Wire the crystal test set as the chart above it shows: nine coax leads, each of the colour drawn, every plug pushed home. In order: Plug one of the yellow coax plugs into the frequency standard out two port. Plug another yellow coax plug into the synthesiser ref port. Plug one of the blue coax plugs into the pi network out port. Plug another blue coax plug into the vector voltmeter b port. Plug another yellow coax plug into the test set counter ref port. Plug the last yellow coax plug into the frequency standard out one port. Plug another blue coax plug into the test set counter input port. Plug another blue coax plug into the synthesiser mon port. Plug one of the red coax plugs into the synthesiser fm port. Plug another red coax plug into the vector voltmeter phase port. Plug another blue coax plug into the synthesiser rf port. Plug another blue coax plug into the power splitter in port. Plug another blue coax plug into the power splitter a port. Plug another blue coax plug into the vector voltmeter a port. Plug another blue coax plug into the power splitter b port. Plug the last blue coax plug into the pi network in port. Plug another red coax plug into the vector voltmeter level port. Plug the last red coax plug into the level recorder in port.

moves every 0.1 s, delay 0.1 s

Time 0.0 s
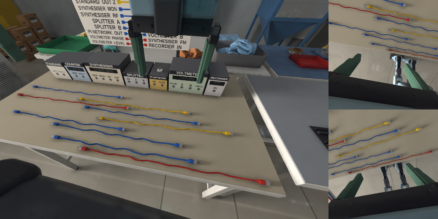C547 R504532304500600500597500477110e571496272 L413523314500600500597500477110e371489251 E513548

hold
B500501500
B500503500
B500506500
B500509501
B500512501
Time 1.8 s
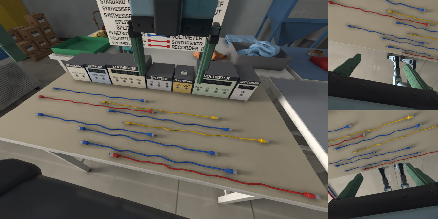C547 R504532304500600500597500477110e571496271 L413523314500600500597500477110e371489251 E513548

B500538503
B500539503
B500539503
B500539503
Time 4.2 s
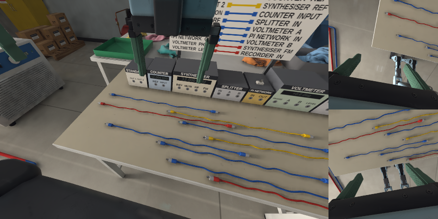C547 R504532304500600500597500477110e571496271 L413523314500600500597500477110e371489251 E513548

hold
hold
hold
hold
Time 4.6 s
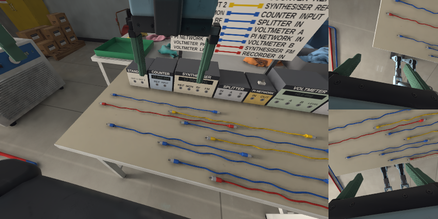C547 R504532304500600500597500477110e571496272 L413523314500600500597500477110e371489251 E513548

hold
hold
L499500500
L497501499500499500500
L493503499501497500500
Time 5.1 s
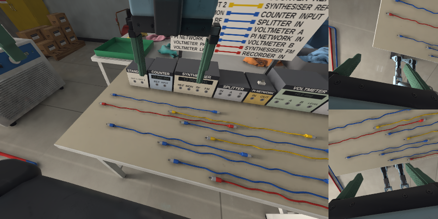C547 R504532304500600500597500477110e571496272 L412523314500600500597500477110e371489251 E513548

L489506498501496499500
L487508497501495499500
L484510496501494499500
L483512496501492498500e488515491
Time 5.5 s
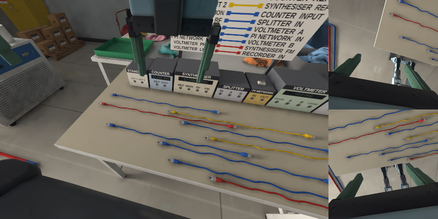C547 R504532304500600500597500477110e571496272 L407526313501600502599500484110e368493249 E513548

L482515496501492498500
L483518496501492498500
L485522497500492498500
L487524497500492498500
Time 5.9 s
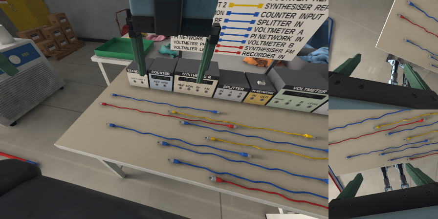C547 R504532304500600500597500477110e571496272 L400533311504600504600496496110e362502246 E513548

L491526498501493498500
L496527500501494497500e489533501
L501527503501494497500e491534506
L507527505501495498500e493536511
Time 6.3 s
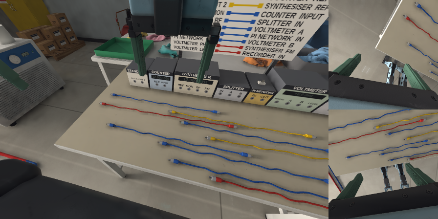C547 R504531304500600500597500477110e571495272 L396545311508600505599492507110e356515245 E513548

L513527506502497499500e496535515
L519525508502499499500e499533519
L524521510503500499500e502529523
L528518511504501500500e505529525
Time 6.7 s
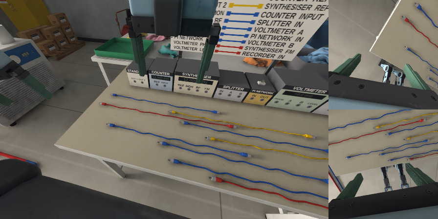C547 R504532304500600500597500477110e571496272 L403556314510599509599489510110e354530251 E513548

Re500499499 L531514511505502500500e508524527
L533510511505503501500e510518529
L536505510506504502500e513514532
L537502509507504502500e514509530
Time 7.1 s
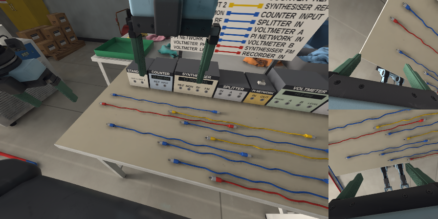C547 R504532304500600500597500477110e571495271 L416562319509598515599490506110e358541263 E513548

L535500508508504502500e515505528
L533498507508504502500e515502526
L531496505508504503500e517498526
L529494504508504503500e516494523
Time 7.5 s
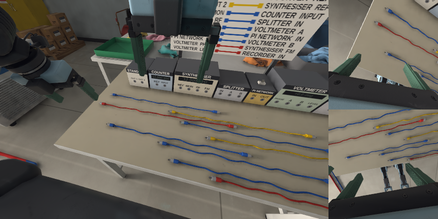C547 R504531304500600500597500477110e571495271 L431562322507596526600493500110e365543276 E513548

L526494503508503502500e514494519
L522495502507503502500e512495516
L518495501506503502500e512494514
L515495501505502502500e510495512
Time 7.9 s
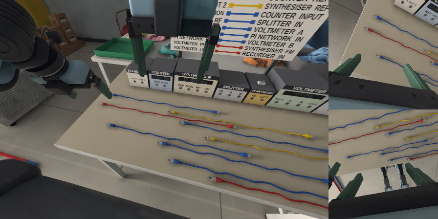C547 R504532304500600500597500477110e571495271 L442560323504593537600498494110e371541285 E513548

L512496501504502501500e508493508
L508497500503502501500
L504498500
hold
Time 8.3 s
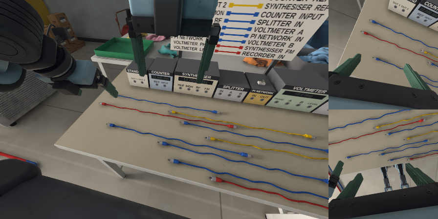C547 R504532304500600500597500477110e571495271 L446558323503591542600500492110e375539289 E513548

hold
hold
R510503498501500500460 L500500500500500500460
R521506497503501499460 L500500500500500500460
R534510495505502499460 L501500500500500500460
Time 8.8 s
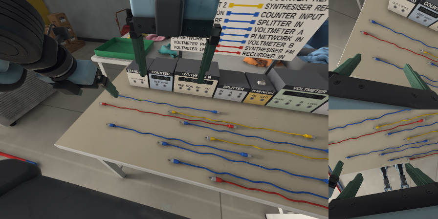C547 R506532304500600501597500477103e573495271 L447558323503591542600500492110e376539289 E513548

R542513493506502499460 L500500499500500500460
R547514493507502498460 L500500499500500500460
R549514492507503498464 L500500500500500500460
R549515492507503498500e544508478 L500500500500500500471
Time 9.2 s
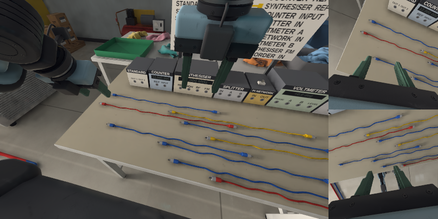C547 R523538301503599510597500474046e590498266 L447558323504591542600500492053e375539289 E513548

R549515493507502498500e543508474
R549514492507502498500
R549514492506503498500
R549515492506503497500
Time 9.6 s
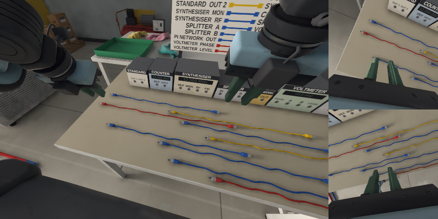C547 R544544297506598520596500470024e610502255 L447558323504591542600500492024e375539289 E513548

R549515493507503497500e535517466
R549515493507503497500e533518463
R549514492507502497500e531520460
R548514492506502498500e528522458
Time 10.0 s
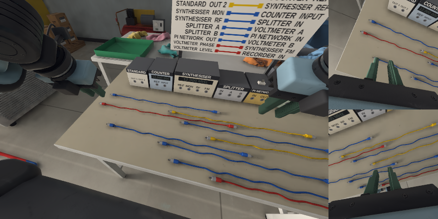C547 R566551294511595530594500466024e626510240 L447558323504591542600500491024e375539289 E513548

R545514493506503498500
R536511494505502498500
R526508496503501498500
R513504498
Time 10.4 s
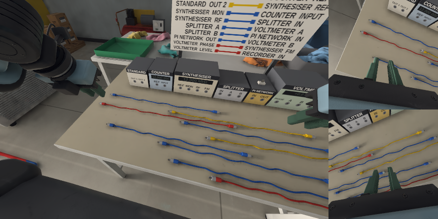C547 R584557290514591538593501463024e636520223 L447558323504591542600500492024e375539289 E513548

R504501500501501499500
hold
R500500500500500500500
hold
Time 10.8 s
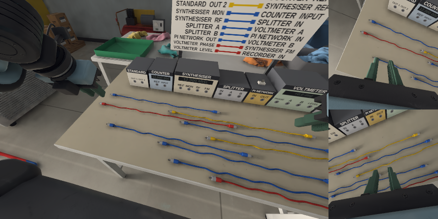C547 R588558290516590539593500463024e637522220 L447558323504591542600500492024e375539289 E513548

E498498
R499500500 E484486
E464467
E449454
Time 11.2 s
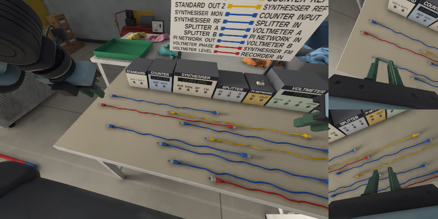C546 R587558291515591540593500464024e637522222 L445558322503591542600500493024e374539287 E512547

E453458
hold
hold
hold
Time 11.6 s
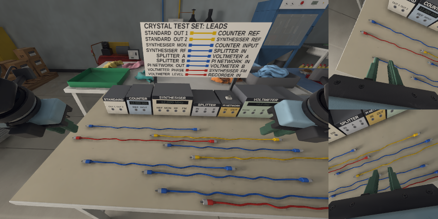C537 R574561304507591542598500483024e636526246 L429561308495591542599500512024e366542260 E501537

hold
hold
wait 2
R505503503500504500500 L506503504500496500500e504496507
R511507507500508500500 L512507507500491500500e511492516
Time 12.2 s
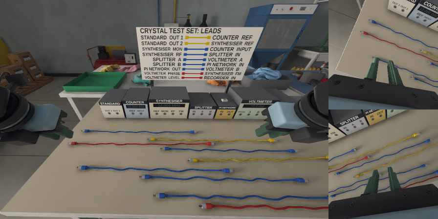C536 R573562305507591542599500484024e636526248 L428562307494591542599500514024e365543258 E500537

R517511511500512500500 L519510511500487500500e516489523
R521513514500516500500 L524512514500484500500e523485529
R524514515500517500500 L526513516500482500500e527483531
R524515515500518500500 L527515516500481500500e530483531
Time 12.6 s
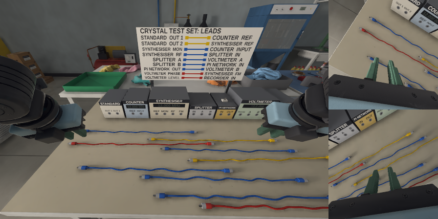C536 R579566309514591540594500467024e636528248 L435566311487591540595500532024e373538268 E500537

R524515515500518500500 L528515515501481500500e532482528
R524515516500518500500 L527515515501482500500e534480525
R524516515500518500500 L527515516500482500500e536480523
R523515515501518500500 L527514516500481500500e537482521
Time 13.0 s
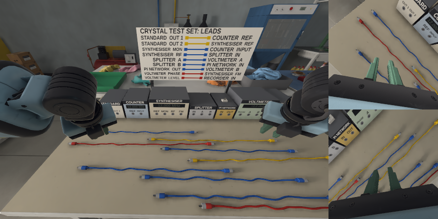C536 R590573316524591534582500443024e636530249 L447573318476590535582500557024e387530280 E500537

R523515515501518500500 L527514515500481500500e537491520
R524514515500518500500 L527514515500481499500e538495518
R524515516500518499500 L527515516500482499500e540495516
R523515515500518499500 L527515516501482500500e540502515
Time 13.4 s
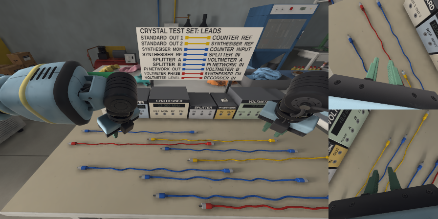C536 R601579323532591527563500422024e635532252 L459579325467591526562500578024e404525289 E500537

R523514515500518500500 L527515516501482500500e541507514
R524515515500518500500 L527515515500481500500
R524515516501517500500 L527513516500481500500
R524516515501517500500 L527516516500482500500
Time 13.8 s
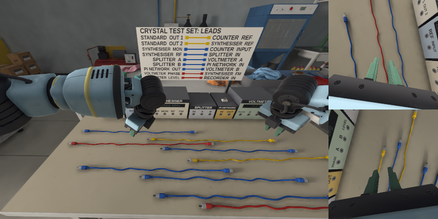C536 R611585329539591516539500408024e632534257 L471585332461591516537500593024e422527295 E500537

R523514515500517500500 L527515516501483499500
R521513514500517500500 L525513515501483499500
R517511511500514500500 L520510512500486500500
R512508508501509500500 L515508508500490500500
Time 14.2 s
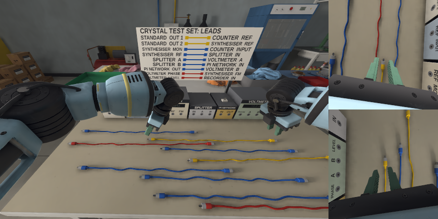C536 R621592336542591505514500401024e629536262 L483591338458591504511500599024e441534297 E500537

R506504504501504500500 L508504504501495500500
hold
R500499500500500499500 L499500501
R500500500
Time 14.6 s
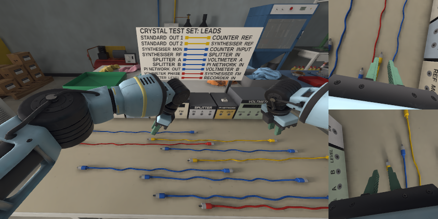C536 R625594338542591502505500400024e627537265 L487594340458591500501500600024e448537296 E500537

R501502499500501500500 L499502500500500500497
R503510495500503500500 L498510498500499500500
R506519492500505500500 L496519496
R507525492500505500500 L495524496500499500500
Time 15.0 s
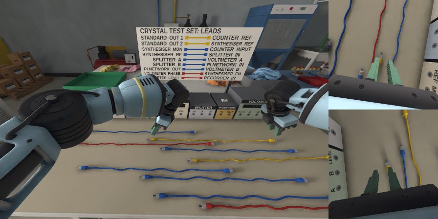C536 R625596337543590502503500400024e627538264 L487595340458591500501500600021e447538296 E500537

R506525493500504500500e502506498 L496525497e497510501
R503523495500503500500 L498522498500499500500
R501518498 L499518499
R500511500 L500511500
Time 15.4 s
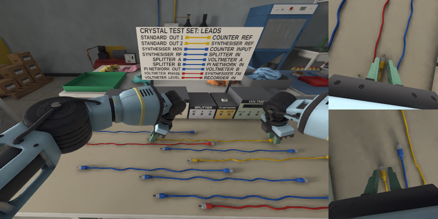C536 R627606334543590499497500400024e628541264 L485605339457590500499500600021e446542297 E500537

R500507500500500500476 L500507500500500499479
hold
R500508502500499501500
hold
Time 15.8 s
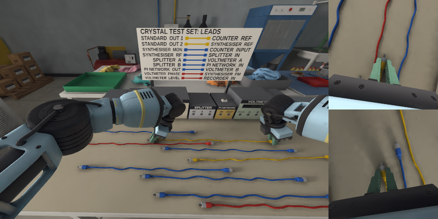C536 R628607334543590498496500400013e628542265 L485607339458591500499500600013e446544298 E500537

R501506504 L500505503
R500497504500498501500 L501497503500501500500
R500485504500497501500 L501485504500503500500
R499465501501495500500 L501466502500505500500
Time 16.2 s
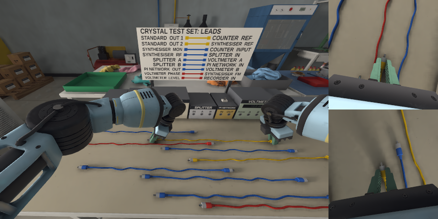C536 R627607334543590499498499400013e628541264 L485606339458591500500500600013e446543297 E500537

R496451499501493500500 L501452499500507500500e495470498
R490448500500492500500 L498450500500509500500e493466497
R483452502499491500500e499487499 L493454502500510501500e491464495
R470461504499489500500e493484506 L485463503500511501500e484468495
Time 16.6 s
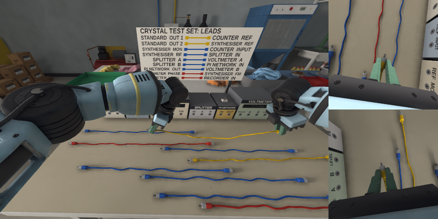C536 R625589334542591504507501400013e630535261 L485589339458591504510500599013e443532297 E500537

R459471505499488499500e489483510 L478471504500511500500
R451478506500488499500e485486515 L474478505500512500500
R449484506500489500500e484491516 L472484505499512500500
R449488506500489501500e482491517 L472488505499512500500
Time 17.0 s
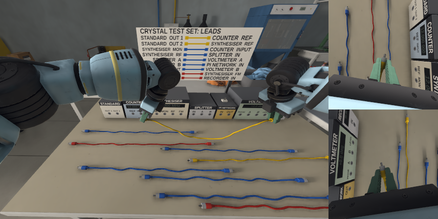C536 R609575336542590510525500403013e626529265 L477575341459591512527499596013e434521294 E500537

R448490506500489501500e479492519 L471490505500511500500
R447491506500489500500e477492519 L471491505500511500500
R447492506500488500500e475492519 L471491506500511500500
R448492506500488500500e473492519 L471491506500511500500
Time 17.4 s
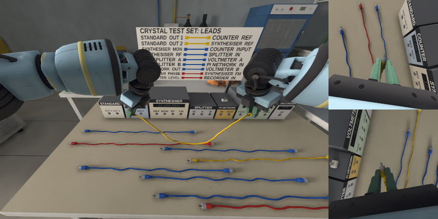C536 R586570339539590517541500409013e616525273 L464570343462591518544500590013e420518292 E500537

R448492506500489501500e472493518 L471491505500511500500
R448492506500489501500e469493518 L471492505500511500500
R447492506500489500500 L470493505500511500500
R447492506500489500500 L471491505500512500500
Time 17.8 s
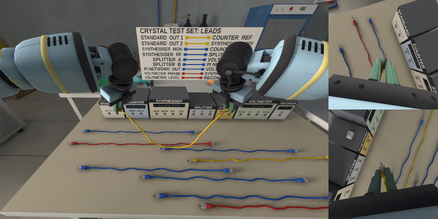C536 R564566342535591524556500417013e604522281 L451566345466591525558500581013e408516287 E500537

R448492505500489500500 L471491505500512500500
R448492506500489501500 L471492505500511500500
R448492506500488501500 L471492506500511500500
R448492506500488500500 L471491506500511501500
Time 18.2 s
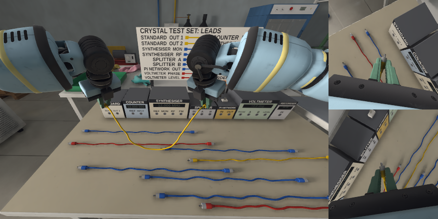C536 R541563345531591529569500427013e588519288 L438563348471591530572499570013e396517282 E500537

R448492505500489500500 L471491505500511500500
R448492505500489500500 L472492505500511500500
R451492505501490500500 L473492505500511500500
R461493505501492500500 L478493504500509500500
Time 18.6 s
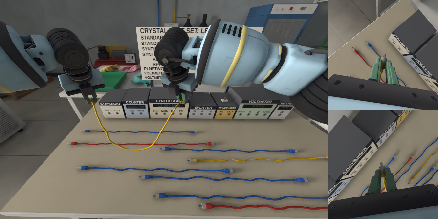C536 R518559348525591533580499440013e570518292 L426559350477591535583500556013e386519276 E500537

R473496503500494500500 L484495503500506500500
R486498502500496501500 L492498502
hold
hold
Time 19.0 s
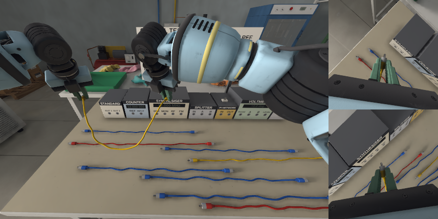C536 R505557349522591536586500448013e559517292 L418557351480591537588500548013e382520273 E500537

hold
hold
R496502504501497501500 L504501504501504499500
R493503508501493502500 L508503508501508498500
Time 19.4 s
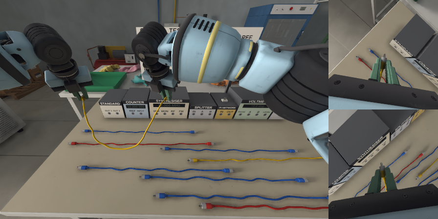C536 R505557349521591536586500449013e559517292 L418557351480591537588500548013e382520273 E500537

R489506513502488503500 L512506513502512496500
R485508517502484505500 L516509517502516495500
R483515518502483506500 L517515518502517494500
R483523518502483506500 L518523518501517494500e502514506
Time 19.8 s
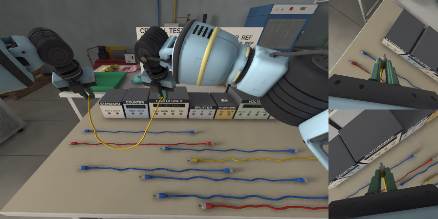C536 R500559355511591541593505464013e559520293 L423559357492590542595494532013e382523274 E500537

R484535517502483505500 L517534518501517494500e502516506
R486545516501485505500 L516543516501515495500
R488551512501488504500 L513549512501512496500
R490550508500491504500 L510550507501509497500
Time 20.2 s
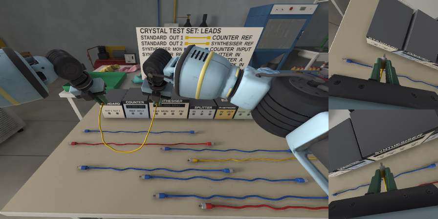C536 R493574362493590543598514488013e560531295 L431573364509590543599486508013e383530277 E500537

R492543504500494502500 L508543504500506498500
R494535502500497501500 L506535503500503499500e503513503
R494528502 L506528502
R496523502 L505523501
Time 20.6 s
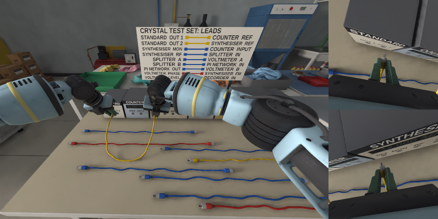C536 R490593365486589542599517498013e559542296 L434593367516589542598483498013e385539279 E500537

R497514500 L503513500
L500504500
hold
hold
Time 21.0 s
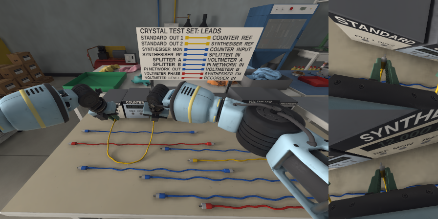C536 R488600366485589542598517498013e557545296 L436599368516589542599483498013e386542280 E500537

R504499504 L498499503
R507498507 L496498507
R507498508 L496498509
R505499508 L496499509
